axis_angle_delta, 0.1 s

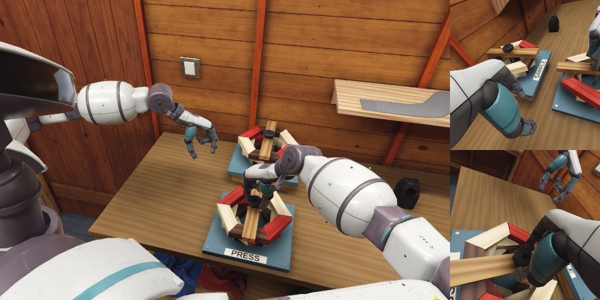R 598 -43 139, -3 1 -100, 15 99 1, 23, tips 21 28 153, 23 87 155, 8 56 79. L 643 224 182, -11 -24 -96, -90 43 -1, 32, tips 21 -22 153, 22 -94 155, 8 -54 93. Base. Camera 3 -376 839, 63 49 -60, 62 -78 1

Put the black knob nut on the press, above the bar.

right position: 0.0 0.0 0.0; rotation: -0.06 -0.57 0.82 0.1; gripper: 0.8; thumb: 0.2 0.6 -0.1; index: 0.1 -0.7 -0.1; middle: 0.0 0.0 0.0
left position: 0.0 0.0 0.0; gripper: 3.2; thumb: 0.0 0.0 0.0; index: 0.0 0.1 0.0; middle: 0.0 0.0 0.0
base: 0.0 0.0 0.0
